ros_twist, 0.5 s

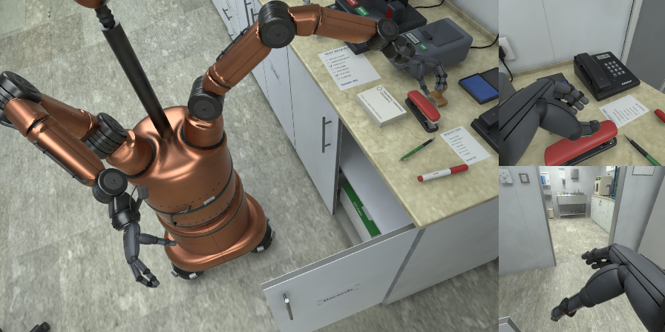R 531 -63 1050, 48 60 -64, 81 -58 7, 81, tips 13 -10 103, 18 89 104, 3 90 105, -11 90 102. L 318 780 1017, 72 -5 -69, -7 -100 1, 30, tips 13 -18 104, 18 -61 105, 3 -61 105, -10 -61 102. Camera 921 137 1832, -58 7 -81, 33 93 -15

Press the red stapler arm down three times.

right_twist: {linear: {x: 0.000, y: 0.000, z: 0.000}, angular: {x: 0.00, y: 0.00, z: 0.00}}
right_gripper: {position: 0.081}
right_thumb: {thumb_x: 0.000, thumb_y: 0.000, thumb_z: 0.000}
right_index: {index_x: 0.000, index_y: 0.000, index_z: 0.000}
right_middle: {middle_x: 0.000, middle_y: 0.000, middle_z: 0.000}
right_ring: {ring_x: 0.000, ring_y: 0.000, ring_z: 0.000}
left_twist: {linear: {x: 0.078, y: -0.049, z: -0.034}, angular: {x: 0.00, y: 0.00, z: -0.04}}
left_gripper: {position: 0.030}
left_thumb: {thumb_x: 0.000, thumb_y: 0.000, thumb_z: 0.000}
left_index: {index_x: 0.000, index_y: 0.000, index_z: 0.000}
left_middle: {middle_x: 0.000, middle_y: 0.000, middle_z: 0.000}
left_ring: {ring_x: 0.000, ring_y: 0.000, ring_z: 0.000}
